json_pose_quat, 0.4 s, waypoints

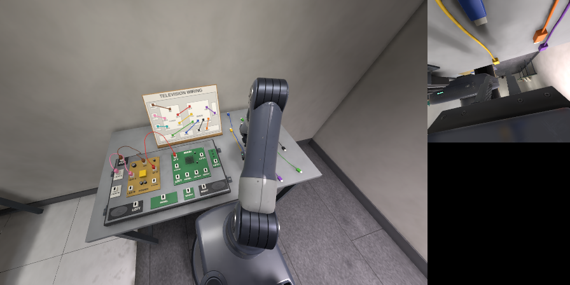R 286 -171 62, -82 0 -57, 1 -100 0, 32. Base. Head -15 51. Camera 15 133 722, 61 -16 -78, -26 -97 0
{"arm": {"position": [0.286, -0.171, 0.062], "rotation": [0.001, -0.885, -0.003, 0.466], "gripper": 0.032}, "base": [0.000, 0.000, 0.000], "head": [-0.262, 0.889]}

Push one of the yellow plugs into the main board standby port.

{"arm": {"position": [0.251, -0.168, 0.015], "rotation": [-0.008, -0.886, -0.018, 0.463]}, "head": [-0.261, 0.888]}
